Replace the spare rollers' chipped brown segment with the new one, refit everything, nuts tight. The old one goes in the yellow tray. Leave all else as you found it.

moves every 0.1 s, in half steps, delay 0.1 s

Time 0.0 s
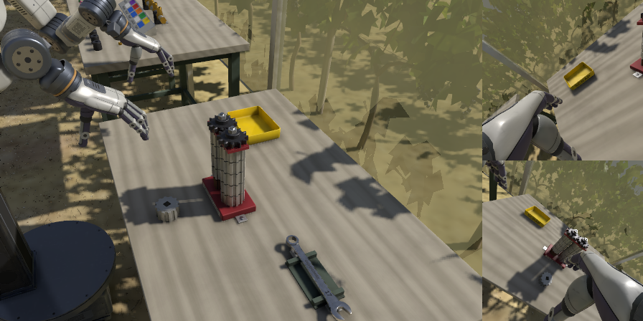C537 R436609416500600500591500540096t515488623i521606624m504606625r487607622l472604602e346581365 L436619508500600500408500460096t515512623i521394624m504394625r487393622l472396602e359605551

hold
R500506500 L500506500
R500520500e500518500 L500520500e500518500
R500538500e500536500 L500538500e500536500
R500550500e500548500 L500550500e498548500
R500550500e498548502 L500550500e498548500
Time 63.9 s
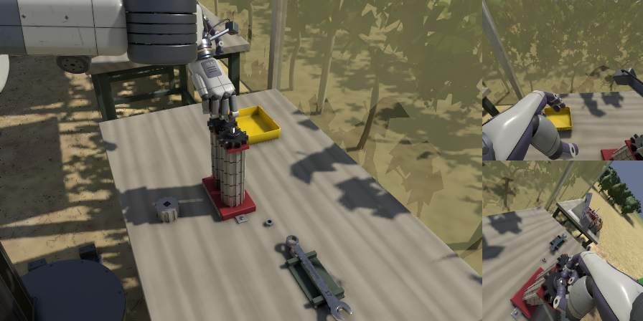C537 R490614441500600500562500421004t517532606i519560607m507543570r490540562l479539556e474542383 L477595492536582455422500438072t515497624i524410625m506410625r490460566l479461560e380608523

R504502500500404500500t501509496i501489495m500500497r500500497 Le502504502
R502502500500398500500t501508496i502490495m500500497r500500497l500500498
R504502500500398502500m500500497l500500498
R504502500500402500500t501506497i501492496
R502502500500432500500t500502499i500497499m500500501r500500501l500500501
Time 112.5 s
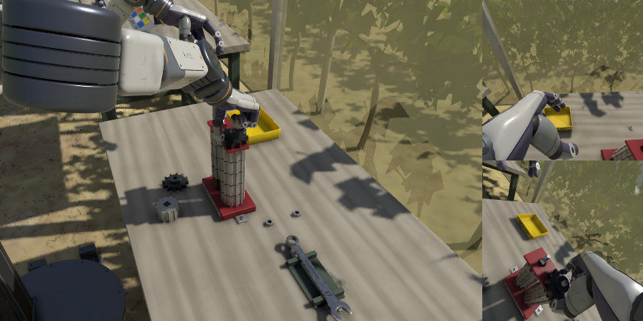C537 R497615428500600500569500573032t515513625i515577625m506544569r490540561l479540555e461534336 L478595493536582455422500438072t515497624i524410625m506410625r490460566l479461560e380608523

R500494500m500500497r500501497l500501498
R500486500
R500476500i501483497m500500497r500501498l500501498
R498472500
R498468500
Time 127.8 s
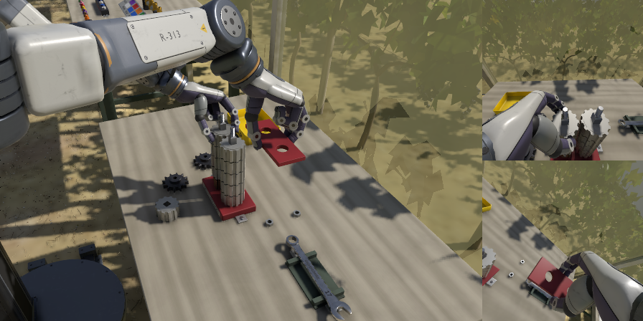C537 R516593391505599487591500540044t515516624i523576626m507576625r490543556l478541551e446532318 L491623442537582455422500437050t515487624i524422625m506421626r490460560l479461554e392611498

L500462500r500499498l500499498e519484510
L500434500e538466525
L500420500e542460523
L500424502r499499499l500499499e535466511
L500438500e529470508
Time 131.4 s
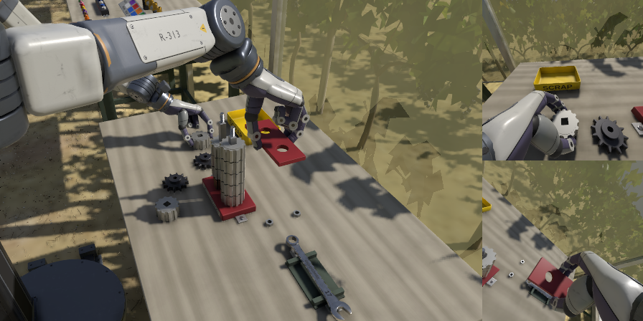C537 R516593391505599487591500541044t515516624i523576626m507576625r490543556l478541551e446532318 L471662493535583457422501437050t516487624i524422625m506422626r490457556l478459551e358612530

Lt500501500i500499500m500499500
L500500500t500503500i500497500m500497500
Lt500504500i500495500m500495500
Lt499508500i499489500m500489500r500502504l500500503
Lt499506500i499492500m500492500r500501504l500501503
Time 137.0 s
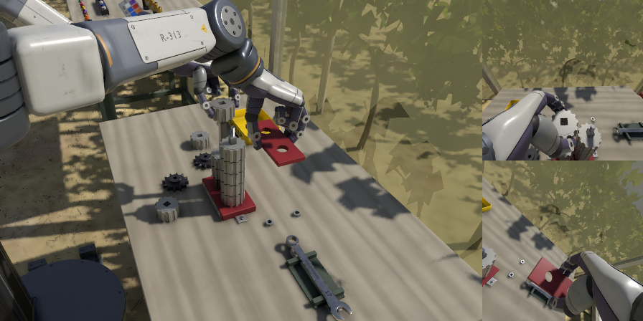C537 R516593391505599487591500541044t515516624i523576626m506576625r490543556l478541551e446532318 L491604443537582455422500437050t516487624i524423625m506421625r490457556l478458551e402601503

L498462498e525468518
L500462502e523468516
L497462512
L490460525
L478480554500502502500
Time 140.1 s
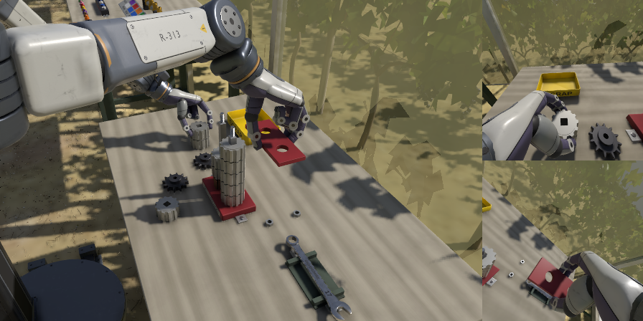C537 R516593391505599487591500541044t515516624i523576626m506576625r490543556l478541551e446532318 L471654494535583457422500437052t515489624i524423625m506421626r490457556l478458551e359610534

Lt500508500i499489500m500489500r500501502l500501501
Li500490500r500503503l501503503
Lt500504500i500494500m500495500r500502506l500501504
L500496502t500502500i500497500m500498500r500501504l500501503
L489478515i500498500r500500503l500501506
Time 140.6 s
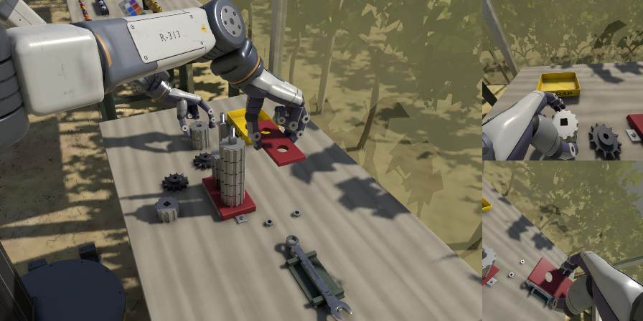C537 R516593391505599487591500541044t515516624i523576626m506576625r490543556l478541551e446532318 L471654494535583457422500437070t515496624i523412625m507411626r490460560l478460554e359610534

L480460524r500500502
L481442513r500500502
L495436484r500500502
L515448441498502498500r500500502
L532472402r500500502e556524450
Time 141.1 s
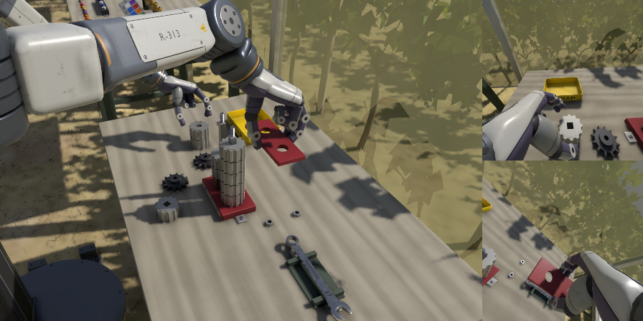C537 R516592391505599487591500540044t515516624i523576626m506576625r490543556l478541551e446532318 L468642494535583457423500437072t515497624i523410625m507410626r490460564l478461559e359608536

L540486381r500500502e568530429
L542488381e568526421
L539488383498500498500e565522415
L537488383e563516415
L538492395e559510418
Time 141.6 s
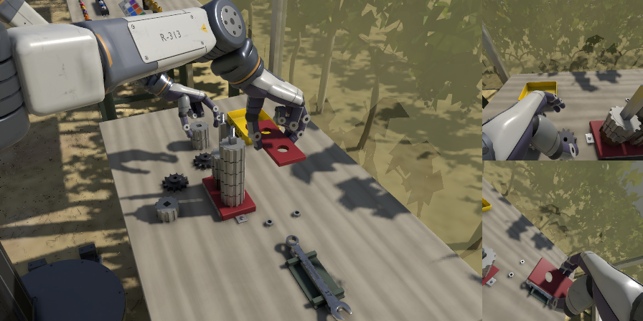C537 R516593391505599487591500540044t515516624i523576626m506576625r490543556l478541551e446532318 L477638468535582456422500438072t515497624i524410625m507410626r490460566l478461559e372613521

L540498407e552504426
L538508429e543500437
L536510445498500500500e534496449
L531512458e529494458
L527512464t500495500i500505500m500505500e525494466
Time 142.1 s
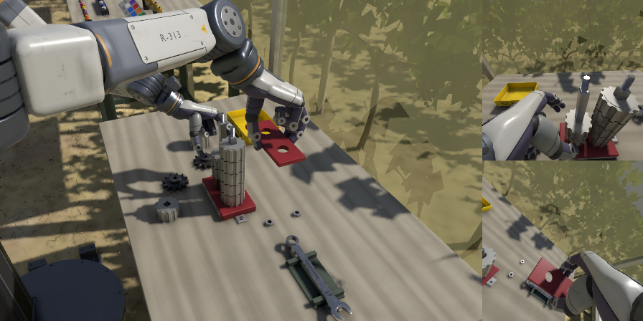C537 R516593391505599487591500540044t515516624i523576626m506576625r490543556l478541551e446532318 L488639446536582455422500438072t515497624i523410625m507410626r490460566l478461559e386614502

L516508477
L507502491t500495500i500505500m500505500
Lt500495500i500505500m500505500
Li500505500m500505500
Lt500496500i500505500m500505500
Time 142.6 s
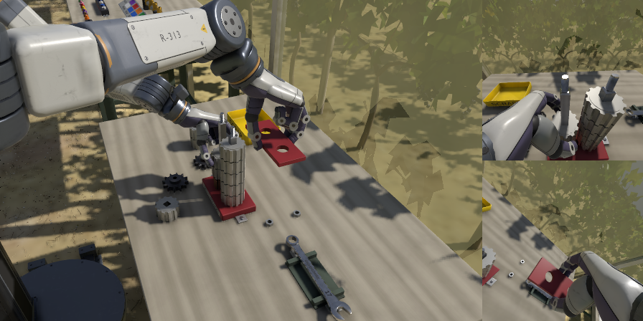C537 R516593391505599487591500541044t515516624i523576626m506576625r490543556l478541551e446532318 L491640442536582455422500438061t515492624i523416625m507416626r490460566l478461559e388613499

Lt499496500i500505500m500506500
Lt499500500i500505500m500506500
Li500505500m500500499
Lt500494500i500502500m500503499
Lt501482498i500505499m500507498r500500498l501499498
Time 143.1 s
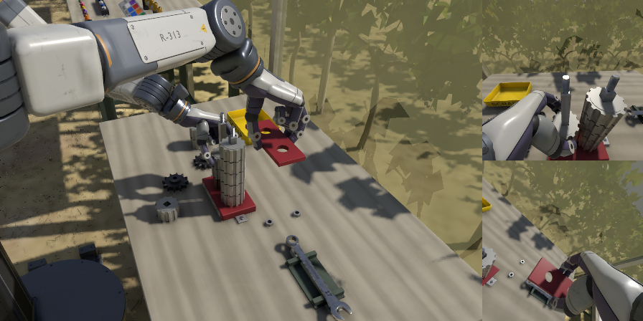C537 R516593391505599487591500541044t515516624i523576626m506576625r490543556l478541551e446532318 L491640443536582455422500438054t515491624i524422626m507421626r490460566l478461559e388613499

Lt502473496i499510498m499512497r500500497
Lt502473495i499512498m499513497l501499497
Lt502472495i499514498m499515497r500500497
Lr500500497l500500498
Lr500500497l500500498
Li498513498r500500497l500500498
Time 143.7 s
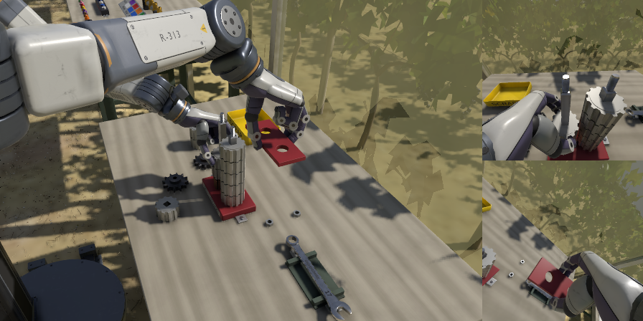C537 R516593391505599487591500540044t515516624i523576626m506576625r490543556l478541551e446532318 L491640442536582455422500438050t515488624i524423625m506422625r490460562l479460556e388613499

hold
L500486500r500499497l500499498
L500462500
L500436500
L500420500r500499499l500499498
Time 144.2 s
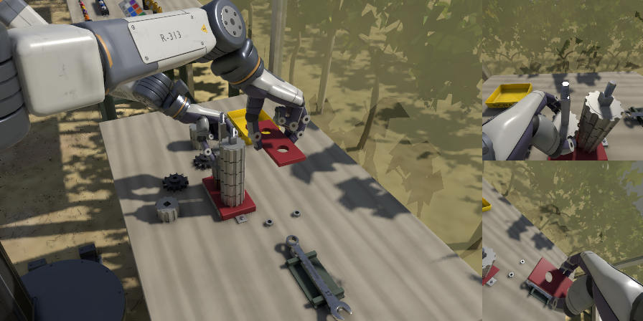C537 R516593391505599487591500541044t515516624i523576626m506576625r490543556l478541551e446532318 L491634442536582455422500437050t515488625i523423625m506422626r490459558l478459552e390612500

L500414500e528480506
L500412500e530476506
L500412500r499499499e532474505
L500414500e539464515
L500422500e540458521
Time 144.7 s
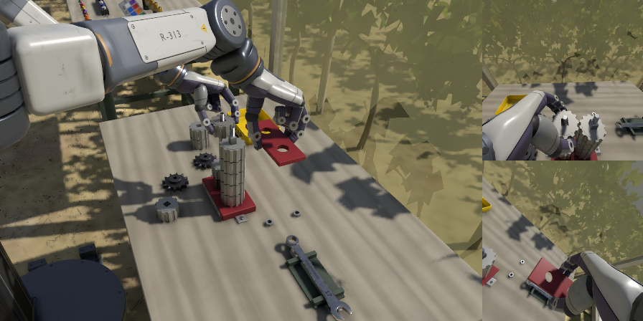C537 R516593391505599487591500541044t515516624i523576626m506576625r490543556l478541551e446532318 L491615442536582455422500438050t515488625i523423625m506422626r490458556l478458551e395608500

L500438500e533466515
L498452500e522478504
L498458500e520480506
L500460500e523470516
L500462502e525468518
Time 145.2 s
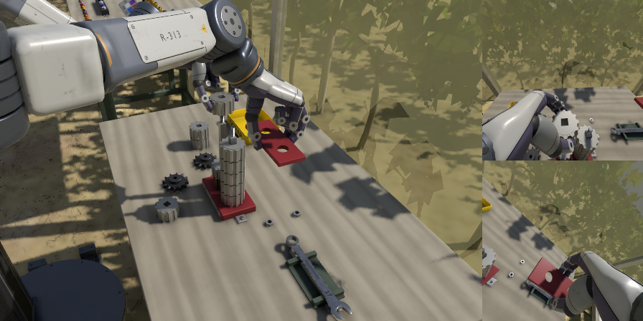C537 R516593391505599487591500541044t515516624i523576626m506576625r490543556l478541551e446532318 L491601442536582455422500438050t515488624i523423625m506422626r490458556l478458551e403600503

L494462506e517476515
L483460511e509484513
L464472525e490500525
L436500543502500500500e462520545
L424536552e437538557
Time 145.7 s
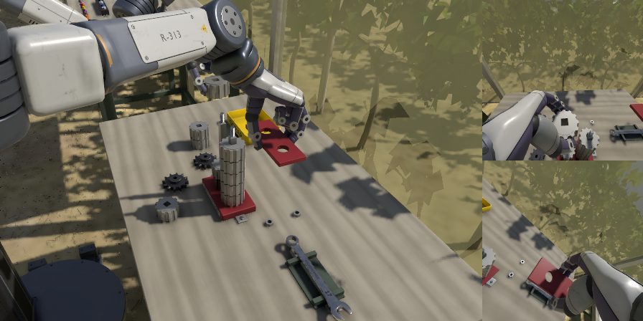C537 R516593391505599487591500541044t515516624i523576626m506576625r490543556l478541551e446532318 L484594447536582455422500437050t515488625i523423625m506422626r490458556l478458551e403597510

L428566550e423544556
L438588543500500502500e414550545
L445596536e407552533
L447598534e405544531
L447598534502500500500e407532535
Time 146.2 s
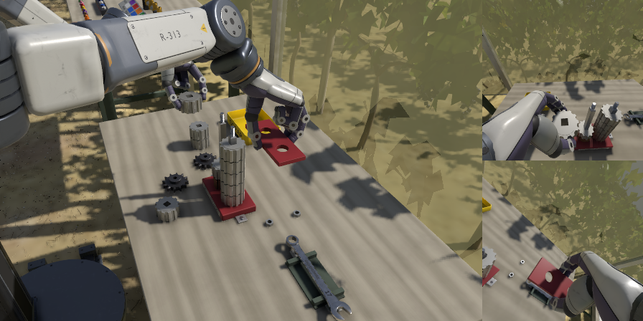C537 R516593391505599487591500541044t515516624i523576626m506576625r490543556l478541551e446532318 L470612457535582456422500437050t515488624i523423625m506422626r490458556l478458551e386607520

L447596536t501472494m501514496r500499499e411522535
L447596536502500502500e413516533
L449598536e413510531
L449596534e418506528
L449596534e422502524
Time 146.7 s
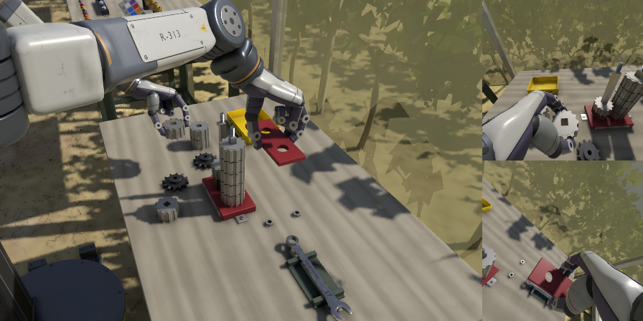C537 R516593391505599487591500541044t515516624i523576626m506576625r490543556l478541551e446532318 L457636466535583457422500437050t514487624i524423625m507422626r490457556l478458551e364612528

L451594532e430500519
L462588525
L479578514
L494558506
L498542500502500502500
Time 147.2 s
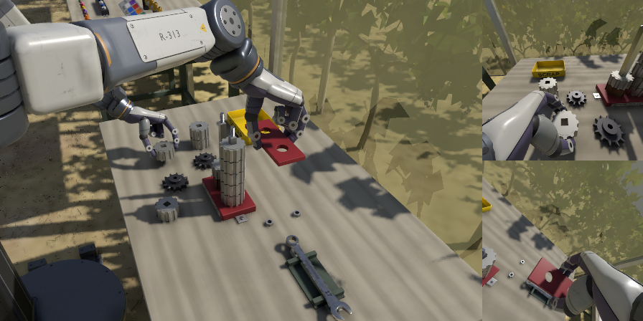C537 R516593391505599487591500540044t515516624i523576626m506576625r490543556l478541551e446532318 L448658471535583457422500437050t514487624i524423625m507422626r490457556l478458551e348613531

L500524500
Lt503472495
L498502502500500500500
hold
L500502500
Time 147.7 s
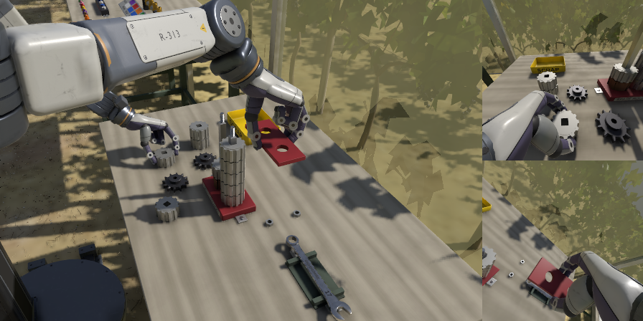C537 R516593391505599487591500541044t515516624i523576626m506576625r490543556l478541551e446532318 L448662471534584457422500438050t515488624i524423625m507422626r490457556l478458551e347614529

Lt501479497i499510499m499510498
Lt500493500i500503500m500504500
L502500500t500501500i500499500m500499500
Lt500503500i500496500m500497500
Lt500504500i500494500m500495500
L500498500t500508500i500489500m500489500r500502504l500502504
Lt500505500i500492500m500492500r500501504l500501503
Lt500502500r500502507l501502506
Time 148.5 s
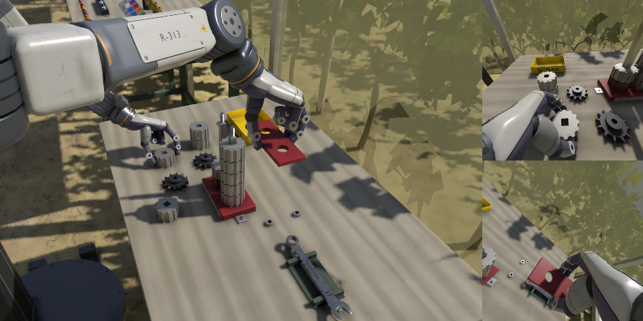C537 R516593391505599487591500541044t515516624i523576626m506576625r490543556l478541551e446532318 L448662471534584457422500438062t515493625i524416626m507416626r490458556l478459551e347614529

L498494502t500501500i500497500m500497500l501500504
L489476515r500500504l500500503e492486523
L484454525r500500502l500500502e489476537
L509434511r500500502e516482523
L548426480498500498500r500500502e555500494
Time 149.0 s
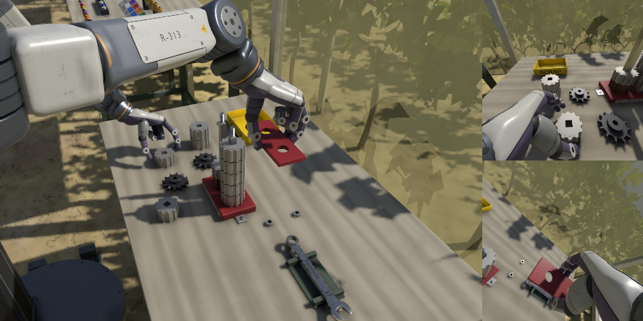C537 R516593391505599487591500541044t515516624i523576626m506576625r490543556l478541551e446532318 L446658474534584457422500438073t515497625i524410626m507410626r490459564l478460557e346612533

Rm500491498 L584440451r500500502l501500501e589514463
L603462436498500498500e603518442
L612482431e606514428
L610494428498500498500l500501501e603506422
L602502432e592500423
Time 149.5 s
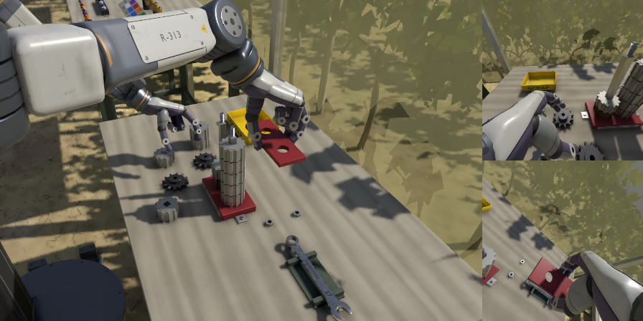C537 R516593391505599487591500540044t514516624i523576626m506576625r490543556l478541551e446532318 L466645463535583456422500438073t515497625i524410626m507409626r490459566l479460559e366614524

L589506435e580496426
L571510441e561494435
L552512448e545494443
L538514457e534496451
L531512462t500496500i500504500m500505500e527496460
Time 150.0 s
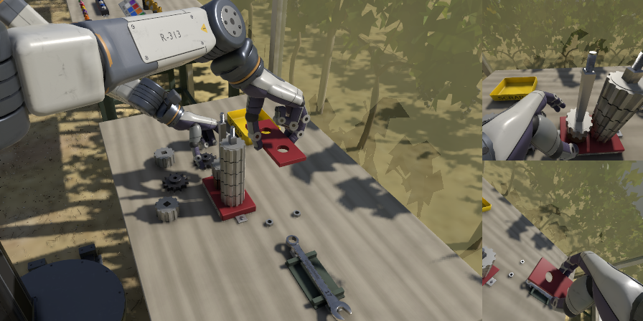C537 R516593391505599487591500540044t514516624i523576626m506576625r490543556l478541551e446532318 L487647446535582455422500438073t515497625i524410626m507409626r490459566l479461560e387613504

L520508478e516496473
L507504491t500496500e505498490
Lt500496500i500504500m500505500
Lt499496500i500504500m500505500
Lt499496500i500504500m500505500
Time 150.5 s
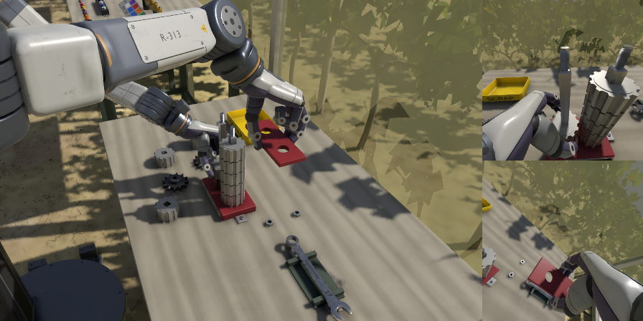C537 R516593391505599487591500541044t514516624i523576626m506576625r490543556l478541551e446532318 L491649442536582455422500438064t516493625i524414626m507415626r490459566l479461560e389612501

Lt500496500i500504500m500506500
Lt500496500i500505500m500506500
Lt500501500m500503500
Li500505500m500500499
Li500506500
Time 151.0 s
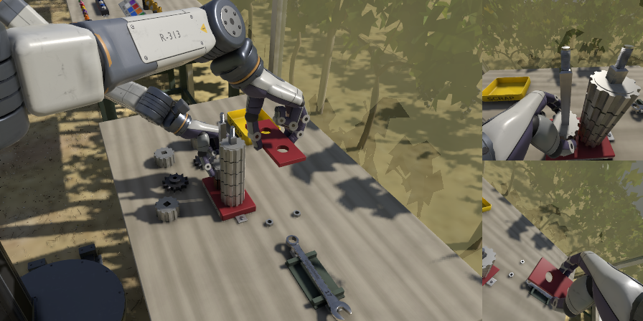C537 R516593391505599487591500540044t514516624i523576626m506576625r490543556l478541551e446532318 L491649443536582456422500438054t515490625i524421626m507421626r490459566l479461560e389612501

Li500501500m500502499
Lt501490499i499505499m499507499r500500499l500499499
Lt501479498i499509498m499511498r500500497l501500497
Lt502473495i498514497m499514496
Lt501474496r500500497l501499497
Lt502473495i498515497m500515496r500500497l501499497
hold
L500500500498500500500t501473495r500500497l500500498
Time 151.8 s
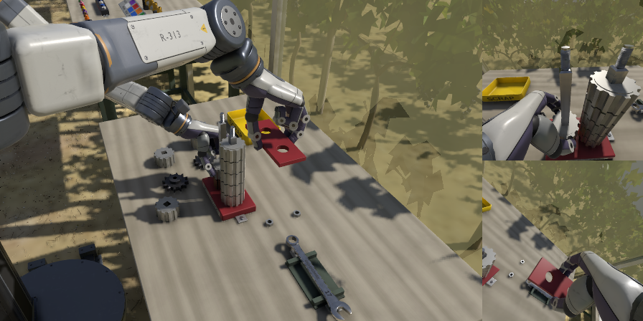C537 R516593391505599487591500540044t514516624i523576626m506576625r490543556l478541551e446532318 L491649443536582456422500438050t515488624i524424625m506423625r490460562l479460555e389612501

hold
Lr500499497l500500498
L500484500
L500454500
L500422500r500499498l500499499
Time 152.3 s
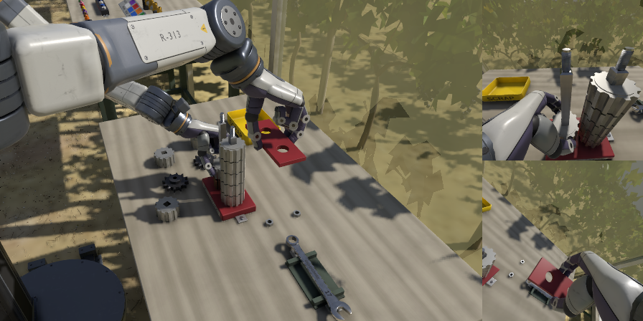C537 R516593391505599487591500540044t514516624i523576626m506576625r490543556l478541551e446532318 L491647443536582455422500438050t514488624i524424625m506423625r490459558l479460553e389612501

Rt502521496m500490497 L498406500e521482514
L498402500e527476512
L500400500r499499499l500499499e529476508
L500398500e532474505
L498400500e534472503
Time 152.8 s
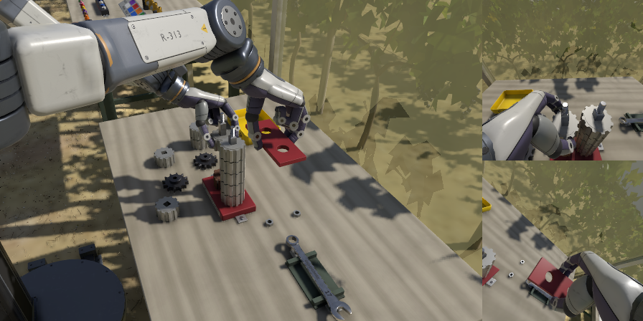C537 R516593391505599487591500540044t515516624i523576626m506576625r490543556l478541551e446532318 L491622442536582455422500437050t514488624i524424625m506423625r490458556l478459551e395607504

L498408500e532472501
L498418500e530474498
L500432500e526478498
L500444500e522480498
L500454500
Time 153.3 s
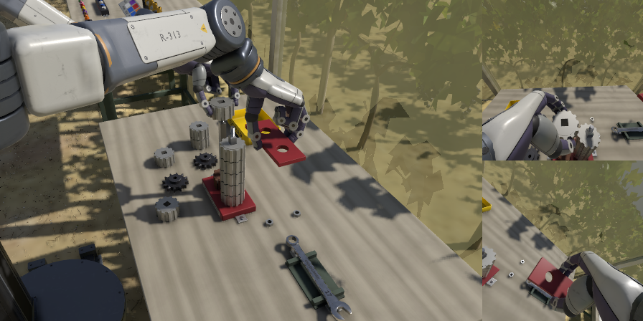C537 R516593391505599487591500540044t515516624i523576626m506576625r490543556l478541551e446532318 L491604442536582455422500438050t514488624i524424625m506423625r490457556l478458551e401602504

L500458500e520478504
L494458506e521470520
L481456513e516470531
L460472529e493490540
L432502547502500500500e462518553
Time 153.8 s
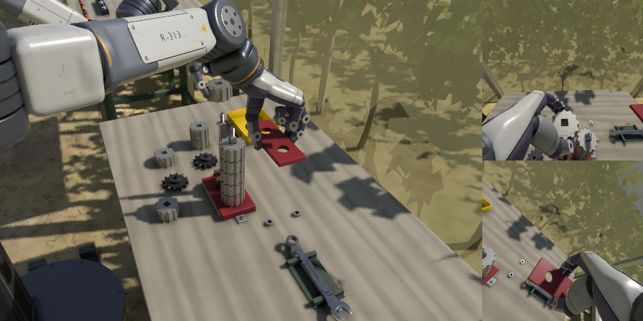C537 R516593391505599487591500541044t515516624i523576626m506576625r490543556l478541551e446532318 L488593444536582455422500438050t514488624i524424625m506423625r490457556l478458551e406596507

L419540556e433538561
L424570552502500502500e419546558
L432588545e404554545
L439596541
L441598541
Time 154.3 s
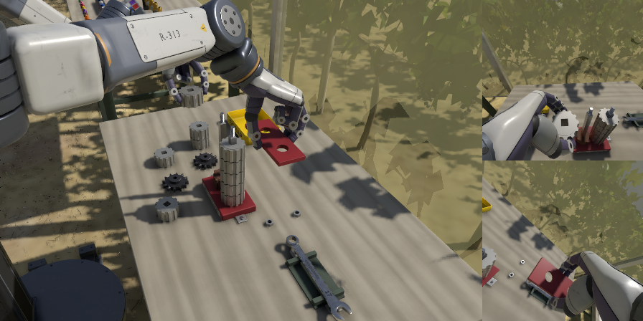C537 R516593391505599487591500541044t515516624i523576626m506576625r490543556l478541551e446532318 L471607456536582456422500437050t514488624i524424625m506423625r490457556l478458551e390604519

L441598541502500502500
L439596541
L439596541e406510541
L441596539502500500500e409502539
L443594538e415498531
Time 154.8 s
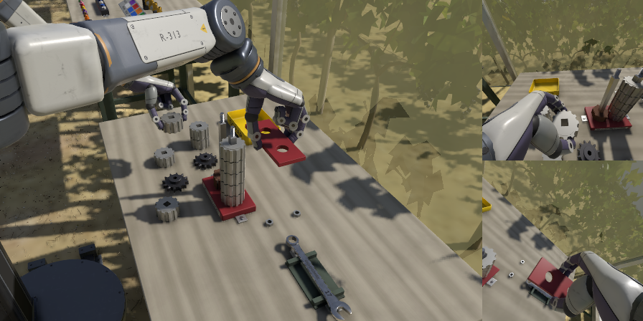C537 R516593391505599487591500541044t515516624i523576626m506576625r490543556l478541551e446532318 L456632466535583457422500437050t514488624i524424625m506423625r490457556l478458551e365611529

L453590530e430500519
L472582518500500502500e453504506
Rt503521496 L489564507e476506494
L498546502e489506491
L500526500e494504494
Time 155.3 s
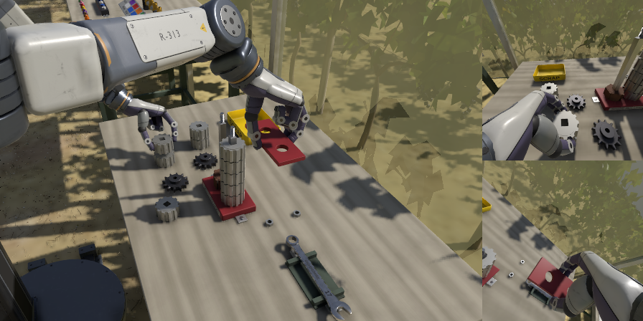C537 R516592391505599487591500540044t515516624i523576626m506576625r490543556l478541551e446532318 L448652471534584457422500438050t514488624i524424625m506423625r490457556l478458551e350612533

L500510500e500502498
hold
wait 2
Lt501486498i499507499m500508498
L500500500t500499500i500500501m500501500
Rt500521496 Lt500502500i500498500m500498500
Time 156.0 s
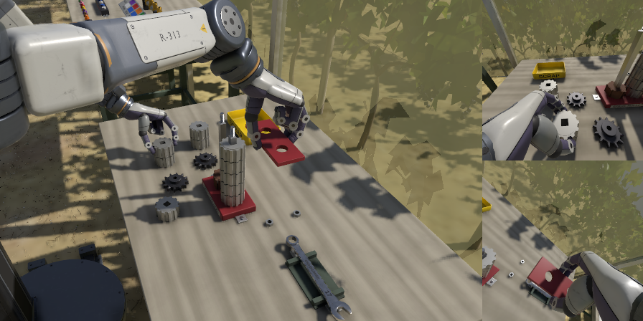C537 R516593391505599487591500541044t516516625i523576626m506576625r490543556l478541551e446532318 L448654471534584457422500438050t515489624i524424625m506423625r490457556l478458551e349612532

Lt500503500i500496500m500495500
Lt500508500i500488499m500489500r500501502l500501501
L500498500m500490500r500501504l500501503
Lt500503500i500493500m500494500
L498494502t500501500i500496500m500496500r500501506l501501506
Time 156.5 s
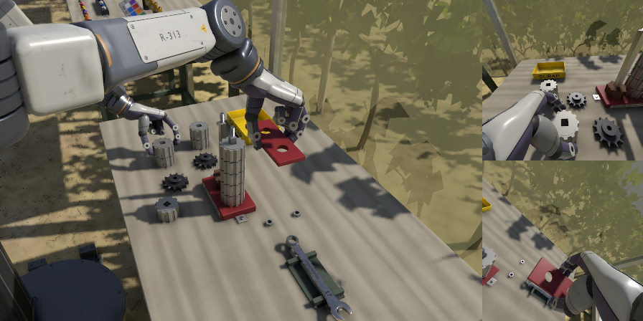C537 R516593391505599487591500541044t515516624i523576626m506576625r490543556l478541551e446532318 L448654471534584457422500438070t515498624i524412625m506412625r490458559l478459553e349612532

L489478515t500499500m500498500
L484458525r500501505l500500503
L501434516r500500502l500500502
L529422492r500500502e544490505
L563438465498500498500e576506478
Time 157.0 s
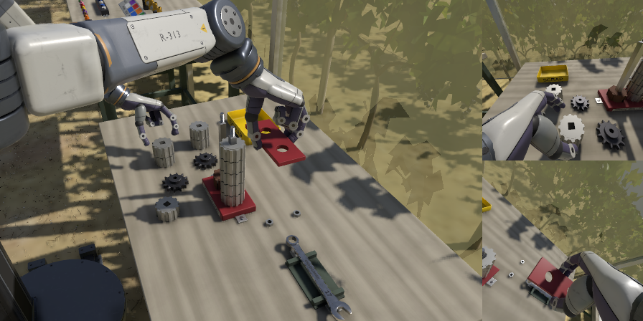C537 R516592391505599487591500541044t515516624i523576626m506576625r490543556l478541551e446532318 L446646475534584457422500437072t515497624i524410625m506410625r490460565l478460558e348610536

L586468447e592516453
L595512439498500498500l501501501e587522435
L595542439
L589562443498500498500
L587564443
